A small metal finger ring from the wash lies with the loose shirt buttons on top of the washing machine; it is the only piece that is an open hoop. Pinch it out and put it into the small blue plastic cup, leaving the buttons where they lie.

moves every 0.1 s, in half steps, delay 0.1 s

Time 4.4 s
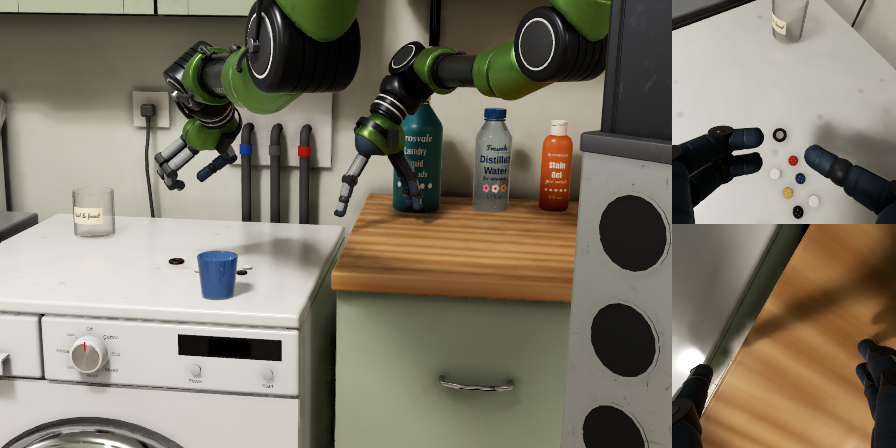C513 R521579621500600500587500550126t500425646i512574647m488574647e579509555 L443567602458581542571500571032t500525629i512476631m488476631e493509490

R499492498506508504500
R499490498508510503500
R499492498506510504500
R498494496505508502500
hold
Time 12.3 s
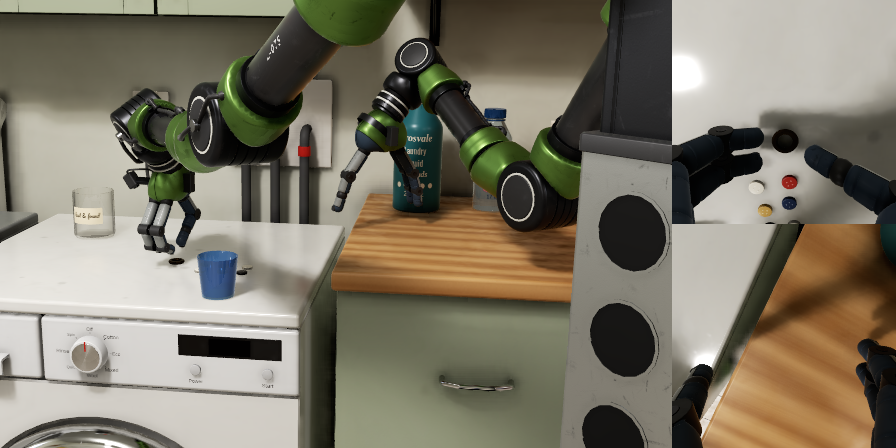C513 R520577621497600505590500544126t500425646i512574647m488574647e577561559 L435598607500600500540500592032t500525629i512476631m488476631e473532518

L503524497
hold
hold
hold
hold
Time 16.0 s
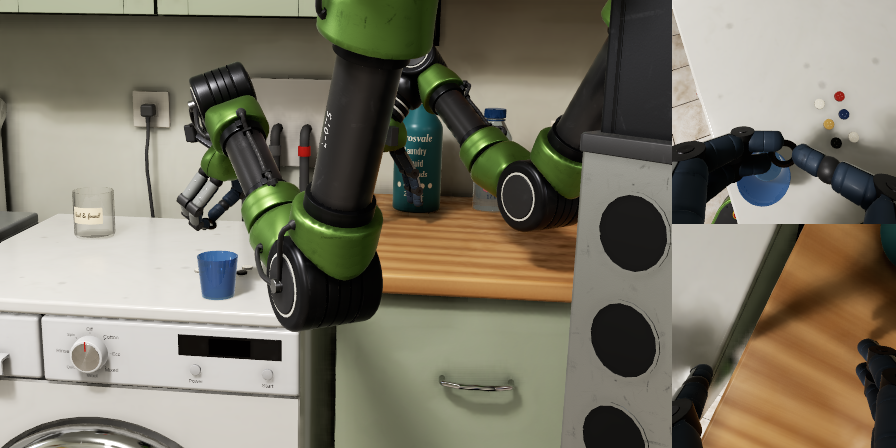C513 R520577620497600505590500544126t500425646i512574647m488574647e577561559 L456577570460588527555499583011t500515629i512491628m488483631e502571473

L521524460
L512524477
L506516489
Lt500493497m500510495
hold
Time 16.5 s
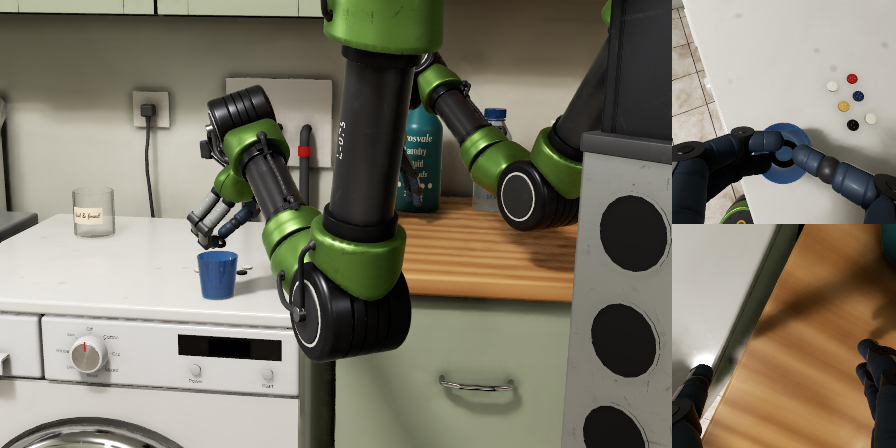C513 R520577621497600505590500544126t500425646i512574647m488574647e576561559 L458582565457585529557500582011t500515629i512491628m488483631e507573465

hold
hold
L501510497
L501520497t500495498m500507497
L501520497t500498499m500503499
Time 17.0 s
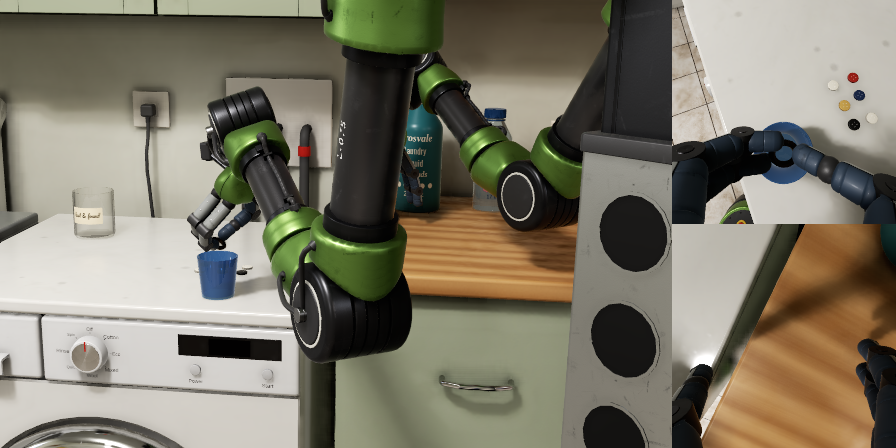C513 R520577621497600505590500544126t500425646i512574647m488574647e576561559 L458583565457585529557500582011t500515630i512491628m488483631e507573464

Lt500501500i500499500m500499500
Lt500503500i500498500m500498500
Lt500504500i500496500m500496500
Lt500504500i500492501
Lt500503500m500499500
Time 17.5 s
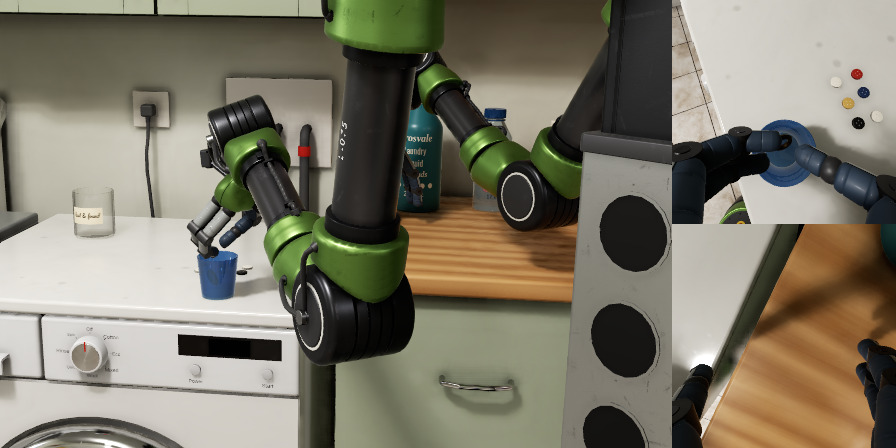C513 R520577621497600505590500544126t500425646i512574647m488574647e576561559 L458585565457585529557500582018t500519630i512488628m488480631e507573463

Li500494502
L502496499t500504500i500494502m500498500
L501480497t500506499i500492501m500495499
L502460495t500504500i500495501m500497500
L506434489t500510500i500489500m500490500
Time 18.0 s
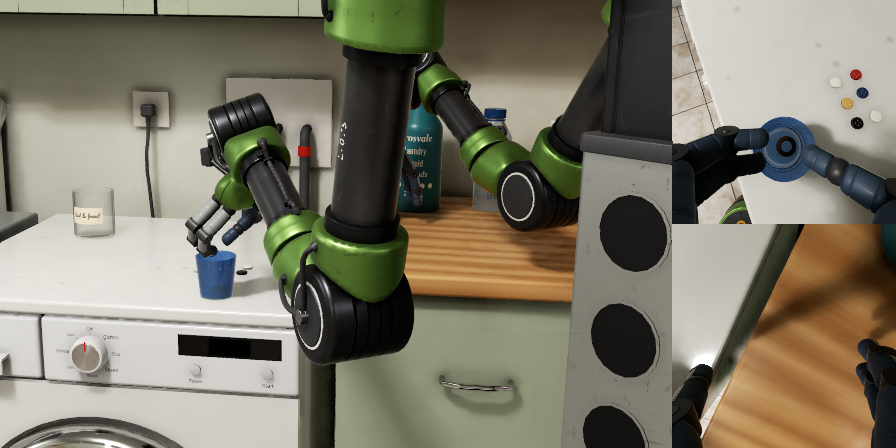C513 R520577621497600505590500544126t500425646i512574647m488574647e576561559 L458582565457585529557500582030t500524629i512477631m488477631e507573464

L512414477t500517510i500483510m500483510
L517406464t500522516i500476516m500476516
L522410455t500524514i500473514m500473514
L521426453t500525508i500477507m500477507
L520446456500500500500t500528502i500473502m500474502
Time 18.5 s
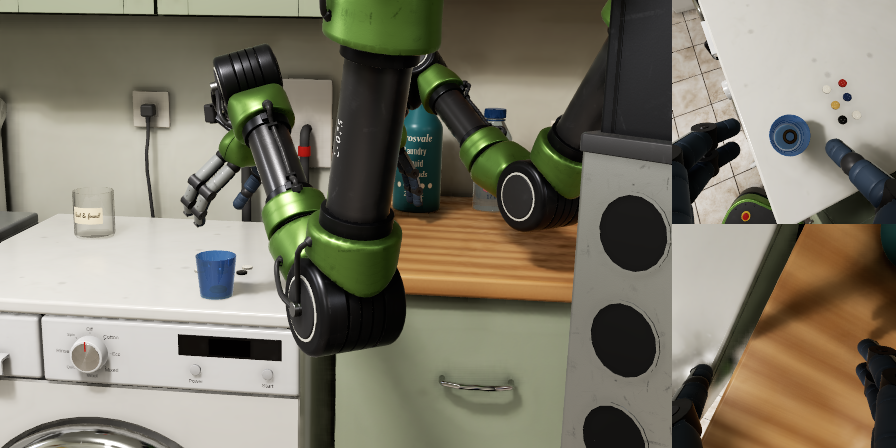C513 R520577621497600505590500544126t500425646i512574647m488574647e576561559 L462565558457585530557500582090t500553645i512446646m488446647e505572467

L513466470i500481500
Lt500511500m500487499
Lt500505500i500496500
Lt500502500
Lm500499500
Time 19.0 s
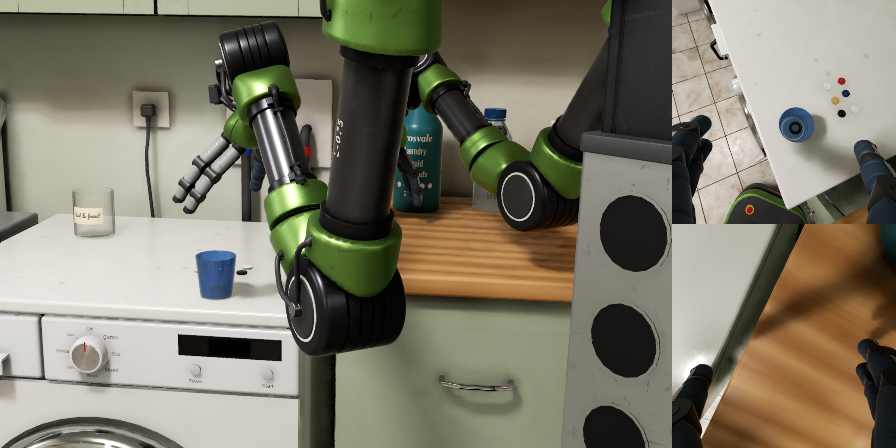C513 R520577621497600505590500544126t500425646i512574647m488574647e576561559 L463561555457585530557500582126t500575646i512426647m488426646e505572467

hold
hold
hold
hold
hold
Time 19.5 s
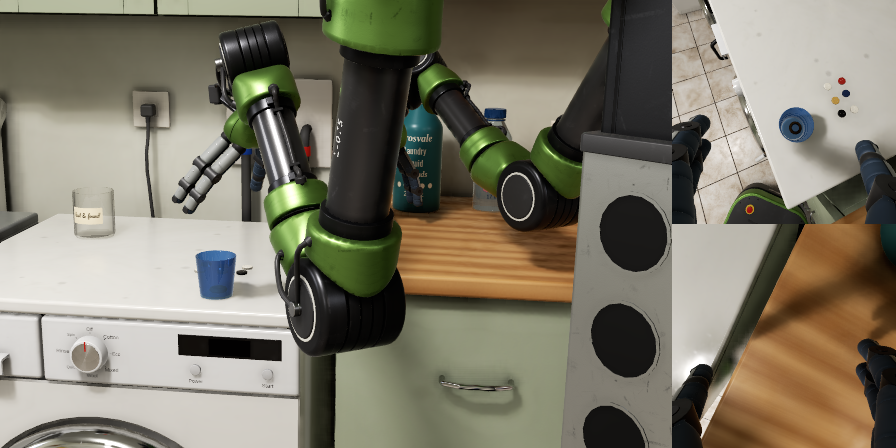C513 R520577621497600505590500544126t500425646i512574647m488574647e576561559 L463561555457585529557500582126t500575646i512426647m488426647e505572467

hold
hold
hold
hold
hold
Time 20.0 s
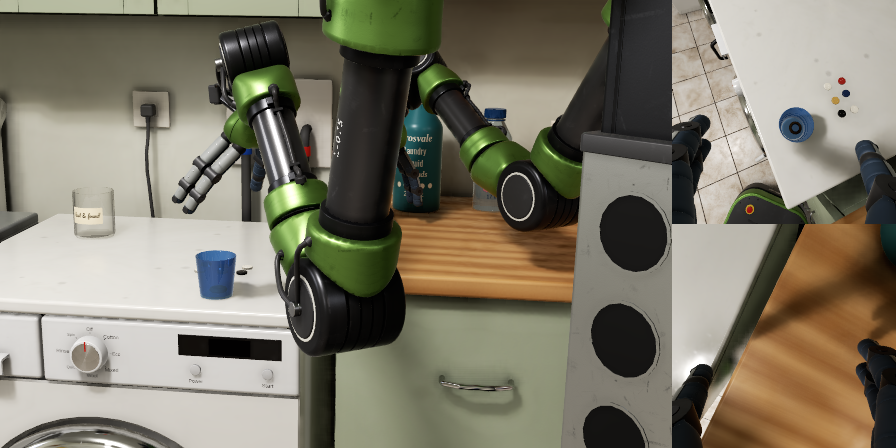C513 R520577621497600505590500544126t500425646i512574647m488574647e576561559 L463561555457585529557500582126t500575646i512426647m488426647e505572467

done
